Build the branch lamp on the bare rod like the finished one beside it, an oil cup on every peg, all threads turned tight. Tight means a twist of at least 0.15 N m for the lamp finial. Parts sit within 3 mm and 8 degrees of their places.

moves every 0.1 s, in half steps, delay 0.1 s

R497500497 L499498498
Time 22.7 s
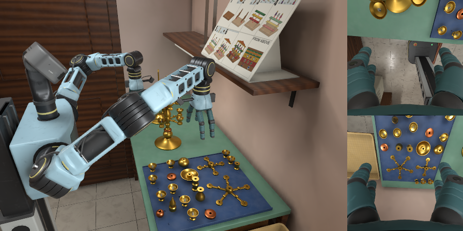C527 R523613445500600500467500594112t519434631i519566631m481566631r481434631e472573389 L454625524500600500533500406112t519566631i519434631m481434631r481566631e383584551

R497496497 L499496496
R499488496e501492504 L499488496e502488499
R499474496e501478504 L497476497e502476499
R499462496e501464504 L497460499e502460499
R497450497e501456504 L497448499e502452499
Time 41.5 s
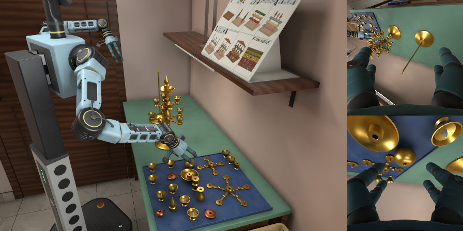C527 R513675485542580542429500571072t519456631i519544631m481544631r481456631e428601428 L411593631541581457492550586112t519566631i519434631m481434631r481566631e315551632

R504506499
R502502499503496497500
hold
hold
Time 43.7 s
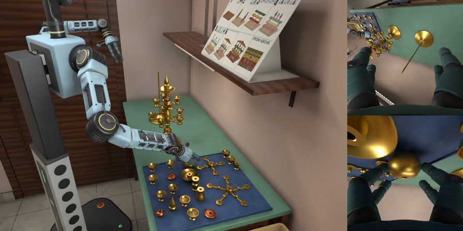C527 R519687492543576550424500565054t519465631i519535631m481535631r481465631e436607434 L411593631541581457492550586112t519566631i519434631m481434631r481566631e315551632

Ri500501500m500488500r500512500
Rt500506498i500492498m500495498r500505498
Rt500518496i500482495m500486495r500514495
Rt500525493i500469489m500477489r500523489
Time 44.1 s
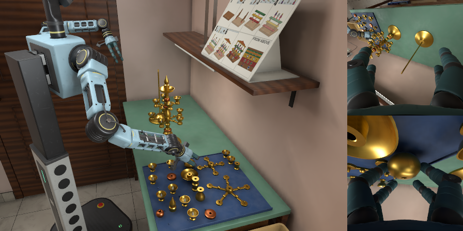C527 R519687492542575551422500563050t519465631i519532631m481522631r481478631e436607434 L411593631541581457492550586112t519566631i519434631m481434631r481566631e315551632

Rt500525493i500467488m500477489r500524489
Rt500526493i500464487m500482492r500518492
Rm500491497r500509496
hold
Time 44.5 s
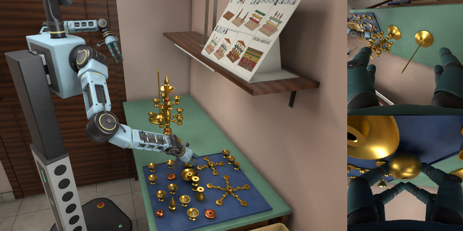C527 R519687492542575551422500563046t519469630i519531631m481506624r481494624e436607434 L411593630541581457492550586112t519566631i519434631m481434631r481566631e315551632

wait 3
R498476501
R499450503
R501412510504504494500
R503388520509510490500e472476476
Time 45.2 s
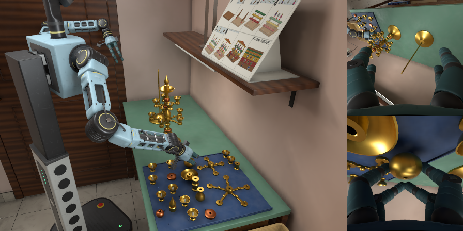C527 R519684492542575551422500563046t519470631i519532631m481505625r481494625e436606433 L411593631541581457492550586112t519566631i519434631m481434631r481566631e315551632

R506374536516516486500e457496488
R512372551521522482500e450524507
R515374565524526477500e447550530
R517378572523528475500e447570553
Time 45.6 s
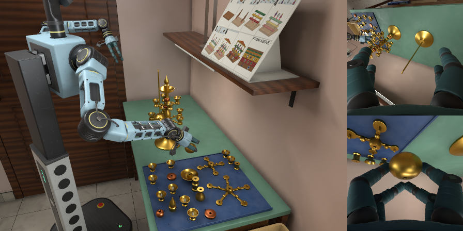C527 R520664497551569552428500569046t519470631i519532631m481505625r481494625e430604430 L411593630541581457492550586112t519566631i519434631m481434631r481566631e315551632

R517380577522528477500
R516382579517528481500
R512382581512524485500
R512380581506520492500
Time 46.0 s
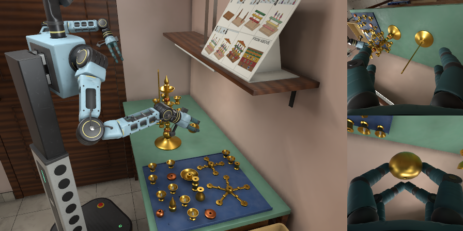C527 R524644510567555550440500580046t519470631i519532631m481505625r481494625e423616441 L411593631541581457492550586112t519566631i519434631m481434631r481566631e315551632

R508380582501512497500e562540580
R504380582498508505500
R494382583494502508500
R484384584493496511500
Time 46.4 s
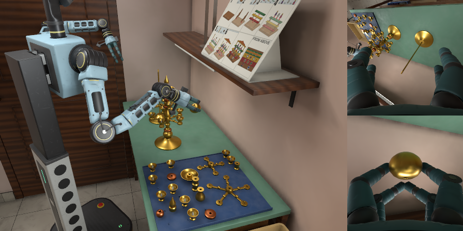C527 R526624524573552544448500586046t519470631i519532631m481505625r481494625e431624455 L411593631541581457492550586112t519566631i519434631m481434631r481566631e315551632

R470392587493488511500
R456400592493480511500e607472574
R442414593494472508500e588472575
R429426598496466506500e571474572
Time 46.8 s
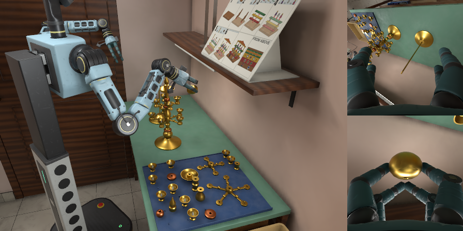C527 R522605539568559544445500583046t519470631i519532631m481505625r481494625e451621466 L411593631541581457492550586112t519566631i519434631m481434631r481566631e315551632

R419442599497460503500e551478567
R413452601499458503500e538480565
R412464604501456502500e526484567
R413472608501458502500e522486573
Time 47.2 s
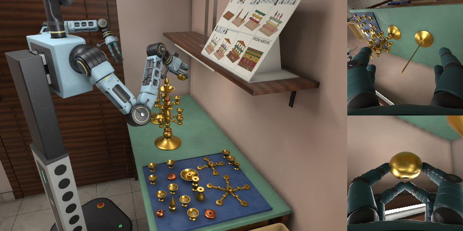C527 R510594557556562555429501571046t519470631i519532631m481505625r481494625e462617478 L411593631541581457492550586112t519566631i519434631m481434631r481566631e315551632

R420480614499462503500e517484583
R427484622497466503500e514478593
R440488630495472504500e511470602
R449494635491480505500e505464609
